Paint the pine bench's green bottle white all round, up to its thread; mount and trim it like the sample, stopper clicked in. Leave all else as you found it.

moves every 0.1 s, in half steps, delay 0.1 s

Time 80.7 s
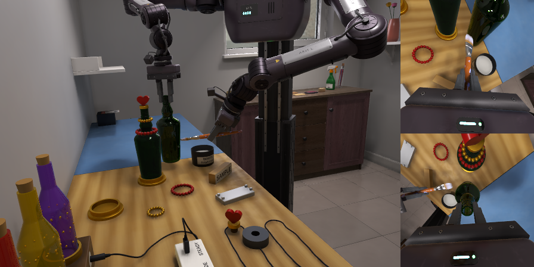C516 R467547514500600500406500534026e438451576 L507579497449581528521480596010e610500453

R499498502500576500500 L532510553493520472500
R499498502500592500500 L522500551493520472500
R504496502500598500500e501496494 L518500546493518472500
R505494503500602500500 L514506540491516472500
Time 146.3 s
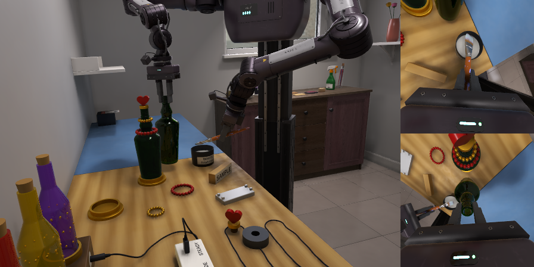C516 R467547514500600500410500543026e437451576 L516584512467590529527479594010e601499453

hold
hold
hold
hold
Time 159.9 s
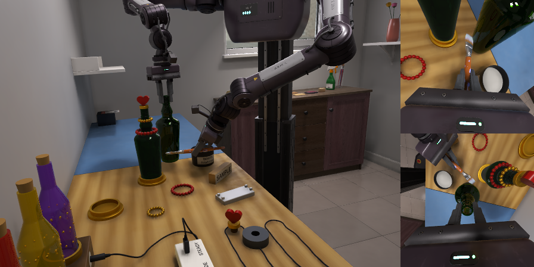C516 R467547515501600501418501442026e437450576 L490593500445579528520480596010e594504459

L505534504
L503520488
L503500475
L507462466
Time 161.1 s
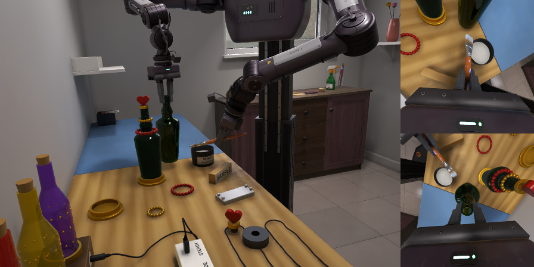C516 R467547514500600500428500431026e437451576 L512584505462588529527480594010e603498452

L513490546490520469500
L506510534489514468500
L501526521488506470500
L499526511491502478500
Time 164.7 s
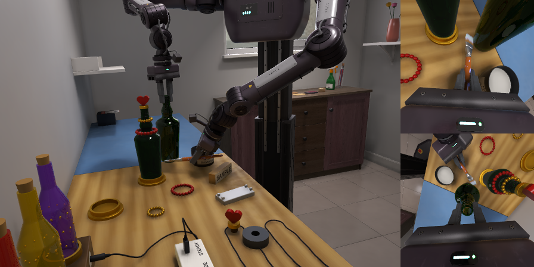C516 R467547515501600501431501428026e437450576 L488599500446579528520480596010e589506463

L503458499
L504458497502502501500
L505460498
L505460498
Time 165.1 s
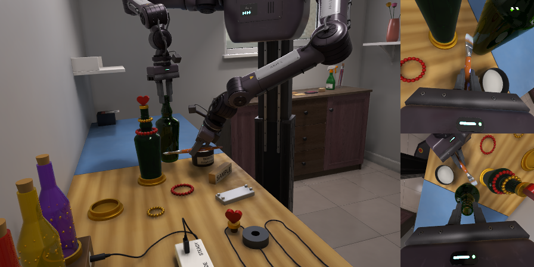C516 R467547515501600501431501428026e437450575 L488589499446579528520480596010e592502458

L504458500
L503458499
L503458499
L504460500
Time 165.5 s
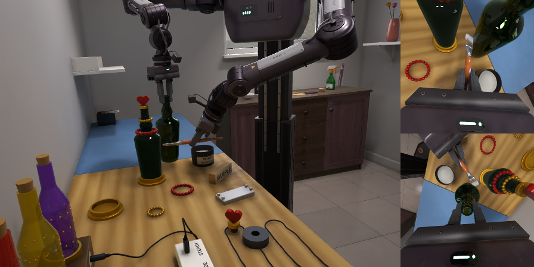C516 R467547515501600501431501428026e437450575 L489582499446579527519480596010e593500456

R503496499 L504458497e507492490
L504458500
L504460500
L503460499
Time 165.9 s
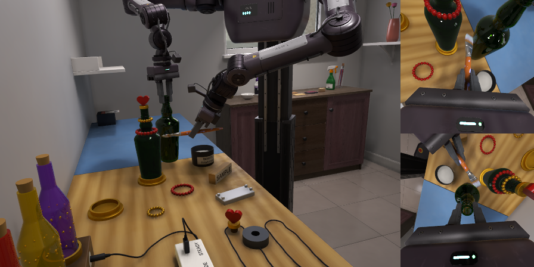C516 R467547515501600501431501428026e437451575 L489573498446579527519480596010e595498453

L503460499
R503496499497496501500 L504462500
R503496499497480501500e501494498 L504476502
R504496500497464501500 L501492503
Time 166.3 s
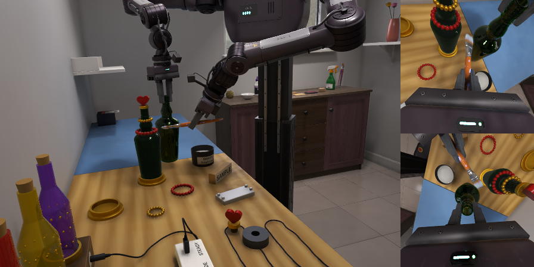C516 R467547515500600501433501426026e437451575 L489565497446580527519480596010e596495451

R505496498497472501500 L499512506
L498528508
R503496499498498499500 L502538510
L503540508
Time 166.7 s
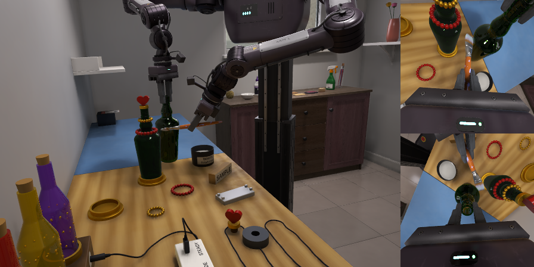C516 R467547515500600501445501416026e437450575 L488569497445579527519480596010e595496451

L503542508
L503540508
L503540508
L503542508
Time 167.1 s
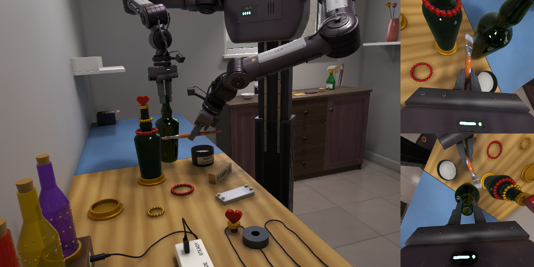C516 R467547515500600501445501416026e437450575 L488578498445579528519480596010e594499454

L503540508
L503540508
L503540508
L503540508
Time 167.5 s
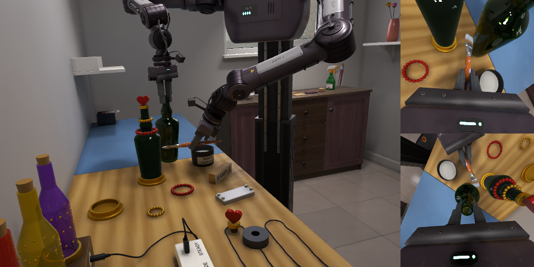C516 R467547515500600502445502416026e437450575 L488587499446579528520480596010e592502457

L504540506
L503540508
L503538508
R505494498496496500500 L503536508
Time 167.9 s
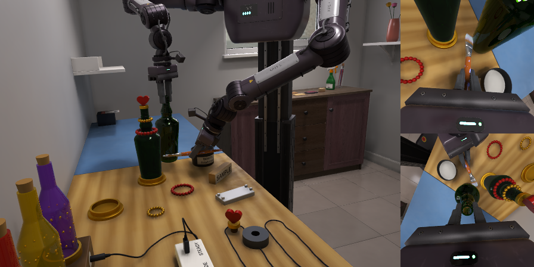C516 R467547515500600502445502416026e437450575 L488595500446579528520480596010e590505461

R504494497496480500500 L501522503
R503496499496464500500 L500504500
R503496499496472500500 L501482498
L503464499
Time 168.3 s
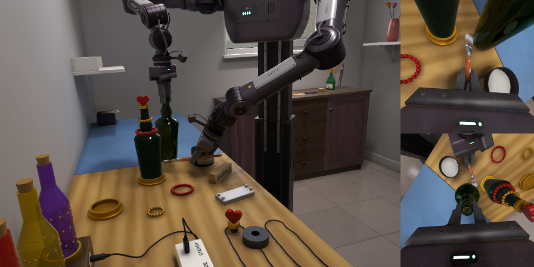C516 R467547515500600501460501408026e437450575 L487599500446579528519480596010e589506463

R505496498 L505458498
L505458498
L503458499
L503458499
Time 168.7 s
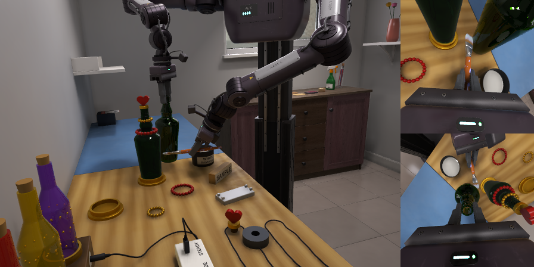C516 R467547515500600501462502408026e437450575 L488591499446580527519480596010e591504460

L503458499
L504458500
L504456497
R504496500497500501500 L504456500
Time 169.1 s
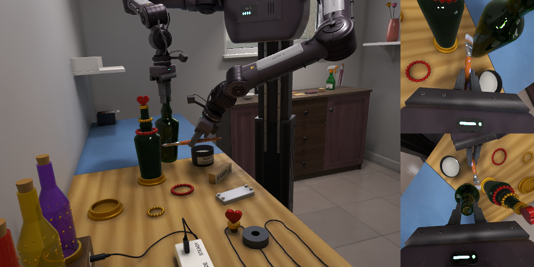C516 R467547515500600501461501408026e437450575 L488582498446580527519480596010e593501456

L504458500
L503458499
R503496499 L503458499
L504458500
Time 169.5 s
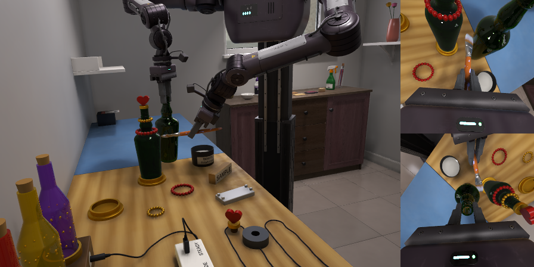C516 R467547515500600501462501408026e437450575 L488573497446579527519480596010e594497453

L506460501
L504462500
L504474502
hold
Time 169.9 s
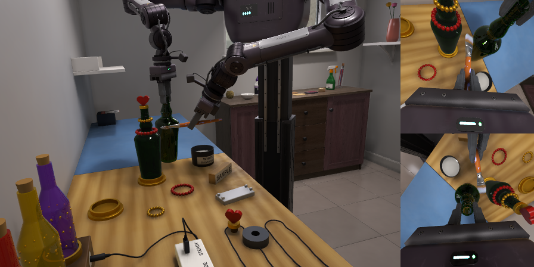C516 R467547515500600501462501408026e437450575 L488565497446579527519480596010e595494451

hold
hold
hold
hold
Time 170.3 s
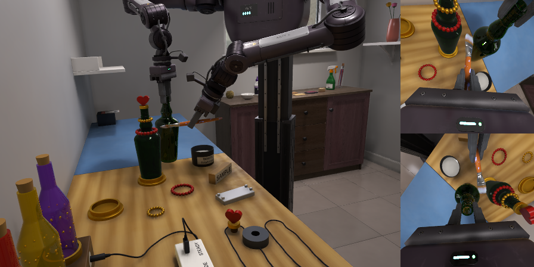C516 R467547515500600501462501408026e437450575 L489565497446580527519480596010e595494450

hold
hold
hold
hold
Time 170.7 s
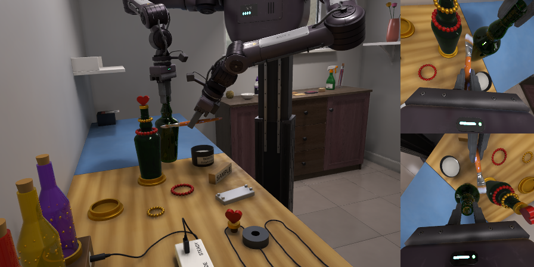C516 R467547515500600501462501408026e437450575 L489565497446580527519480596010e595494450

hold
hold
R503496499497480501500 L500498504
R503496499497462501500 L498500504
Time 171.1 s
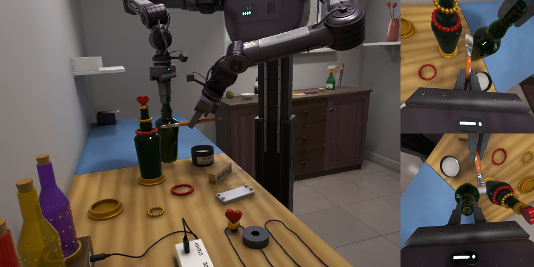C516 R467547515500600501463501407026e437450575 L488565497446580527519480596010e595494450

R505496498498470499500 L498512504
L499528506
L501538507
L501538507
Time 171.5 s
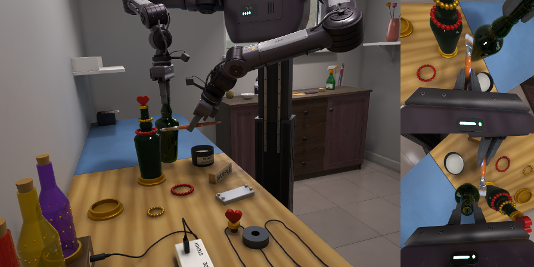C516 R467547515500600502479502402026e437450575 L487569497445579528519480596010e594495451

L503538508
L503540508
L503540508
L502540505
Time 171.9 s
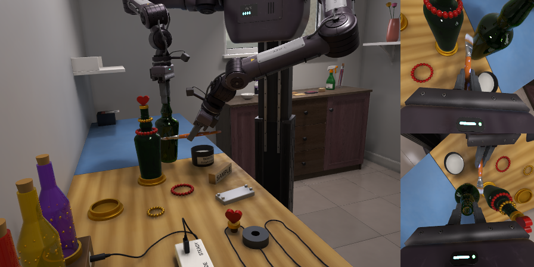C516 R467547515501600502479502402026e437450575 L487578498445579528519480596010e593498454

L502540505
L502540505
L501538507
L503540508
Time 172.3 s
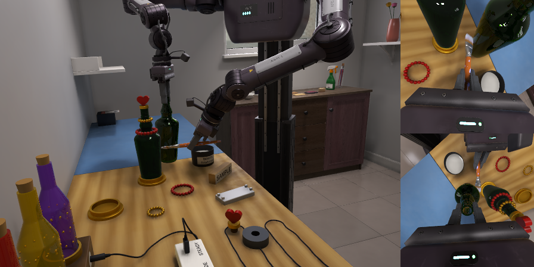C516 R467547515501600502479502402026e437450575 L487587498446579528520480596010e591501457

L502538505
L502538505
L502538505
R503496499496496500500 L502536505
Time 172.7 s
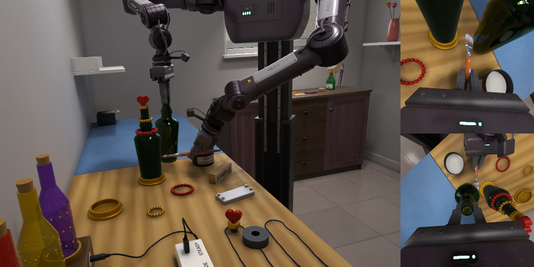C516 R467547515500600502479502402026e437450575 L486595499446579528520480596010e589504461

R503496499496480500500 L503522504
R504494500497464501500 L502502501
R505494498497472501500 L501480498
Re501494503 L503464495
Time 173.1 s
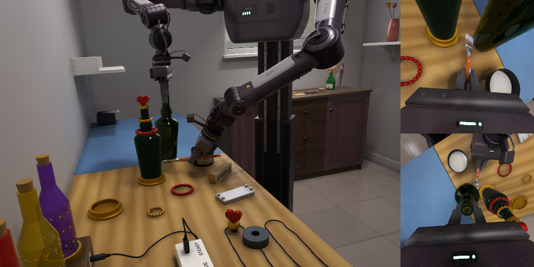C516 R467547515500600502496502400026e437450574 L486599499446579528520480596010e588506463

L505458498
L504460500
L504460500
L503458499
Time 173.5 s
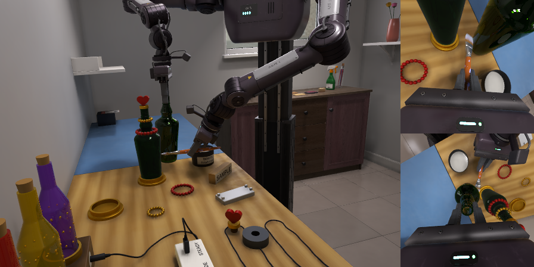C516 R467547515500600502498502400026e437449574 L486590498446579528520480596010e590503460

L505458498
L504458500
L504460500
L504458500
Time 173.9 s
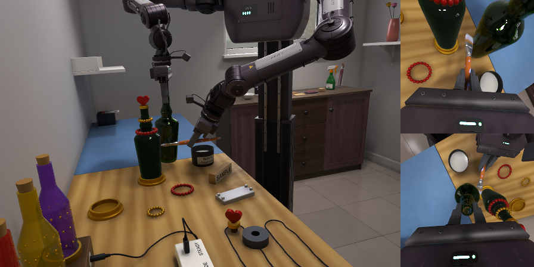C516 R467547515500600502498502400026e437449574 L487582498446579527519480596010e592500456

L504458500
L504458500
L504458500
L504460500
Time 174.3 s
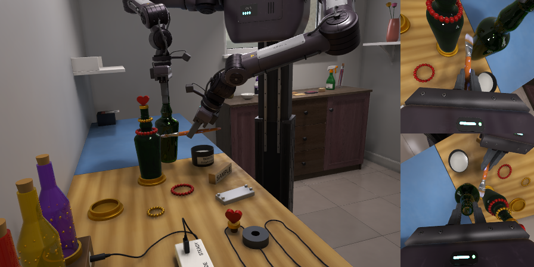C516 R467547515500600501498501400026e437449574 L487573497446579527519480596010e593497453

L506460501
R503496499497496501500 L506462501
R503496499497480501500 L504476502
R503496499497464501500 L501494503
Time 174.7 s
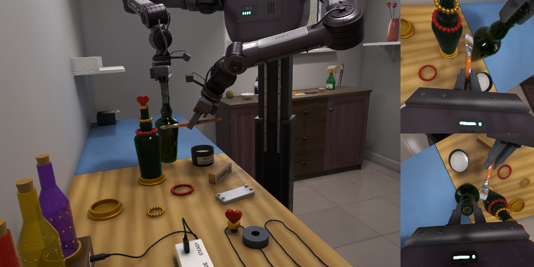C516 R467547515500600501501501400026e437449575 L488565496446580527519480596010e594494450

R504496500497472501500 L498512504
L499528506
L501538507
L502542505
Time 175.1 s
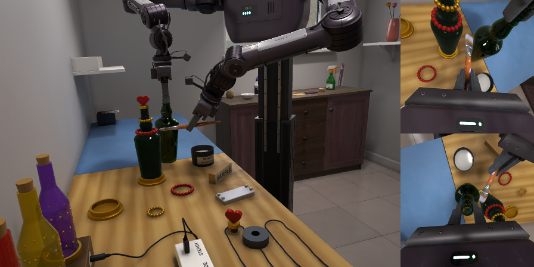C516 R467547515500600501516501401026e437449575 L487570496445579528519480596010e594495452

L502542505
L502540505
L504540506
L502540505
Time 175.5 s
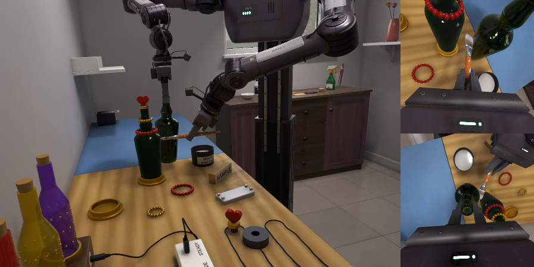C516 R467547515500600501516501401026e437449575 L487578497445579528520480596010e593498454

L502540505
L504540506
L502538505
L502538505
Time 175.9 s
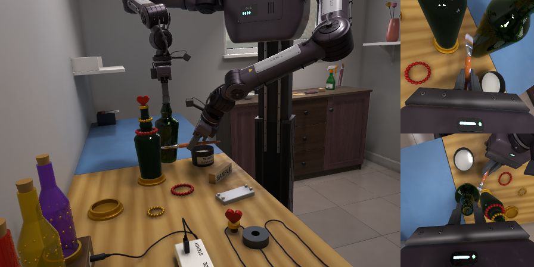C516 R467547515500600501516501401026e437449574 L486586498446579528520480596010e591501457

L502540505
L503540504
L502538505
R503496499 L501534503
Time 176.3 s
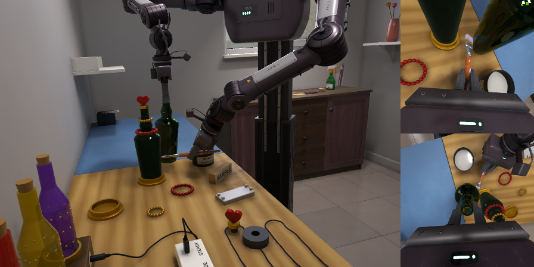C516 R467547515500600501516501401026e437449574 L486595498446579528520480596010e589504461

L501518489
L503494475
R504496502498500499500 L512456470
L527430480
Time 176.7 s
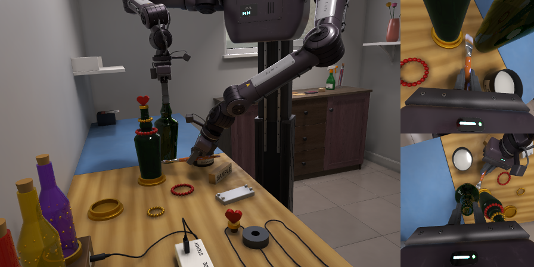C516 R467547514500600500516500401026e437449575 L486597495446579528520480596010e587505462

L562444496499500497500
L593472513498500495500
L602486533498506490500e563494484
R504494502 L590486547497512483500
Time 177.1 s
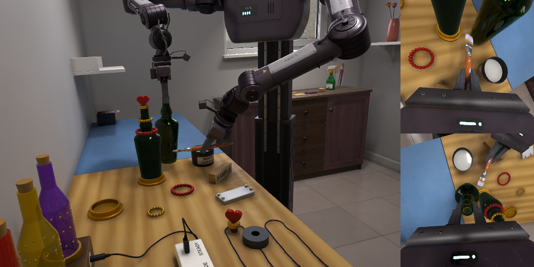C516 R467547514500600500516500401026e437449576 L501587495448581528520480596010e600500454

L563482554494518475500
L536480555492522470500
L522482552493522468500
L514488549491520467500
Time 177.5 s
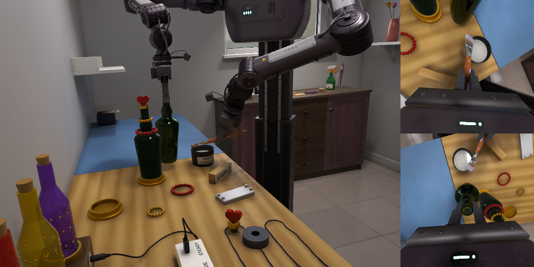C516 R467547514500600500516500401026e437449576 L513583507468590530530480593010e600497452

L507506537489514468500
L502524523488508470500
L498528513489504477500
L499520506492500485500
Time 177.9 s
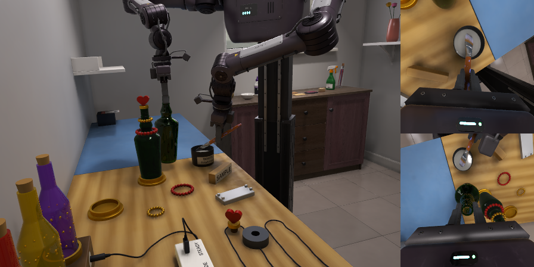C516 R467547515500600500516500401026e437449575 L513586513492597524533480592010e581496458

L502508501497498496500
L504498500503496508500
L511490496507492519500
L514486498509490527500
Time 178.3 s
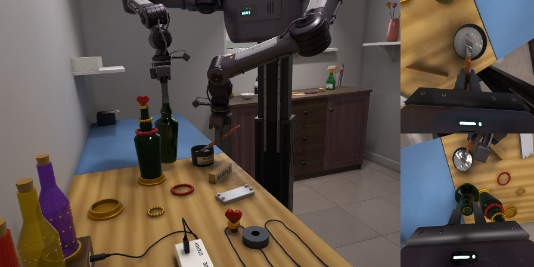C516 R467547514500600500516500401026e437449575 L513588514492597523531481593010e577497461

L515484496510490529500
L512484497511490528500
L510486498508492521500
L507492499505494513500
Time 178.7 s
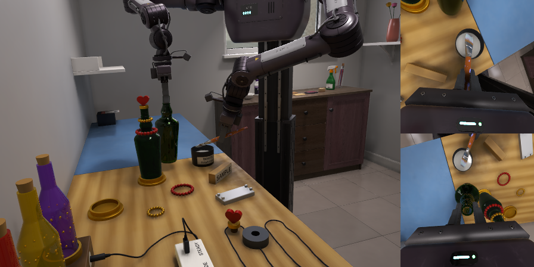C516 R467547514500600500516500401026e437449575 L516585512471591529528479594010e595498454

L504496502504498506500
L502498501501500503500
hold
hold
